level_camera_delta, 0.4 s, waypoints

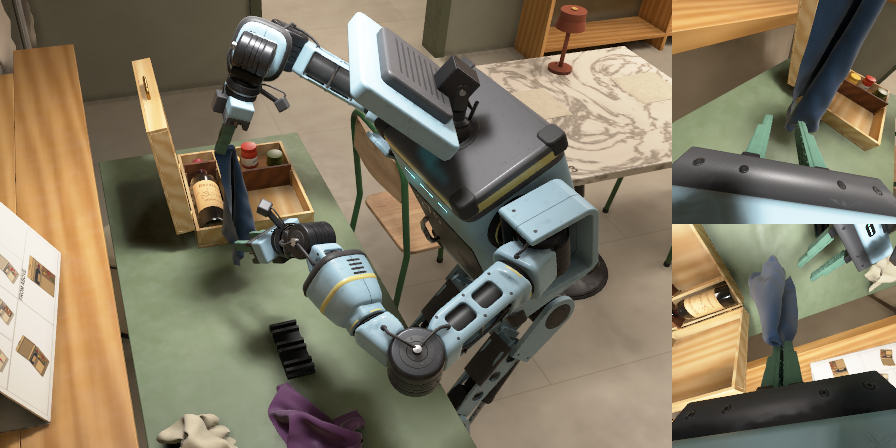R -205 819 1272, -35 93 -13, 22 -5 -97, 2. L -151 1000 1192, -65 50 57, 66 0 75, 32. Base. Camera 1192, 2 62 78, 100 -3 0

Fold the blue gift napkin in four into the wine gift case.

R500500500500500500503 L491500508501499501497 B500500500
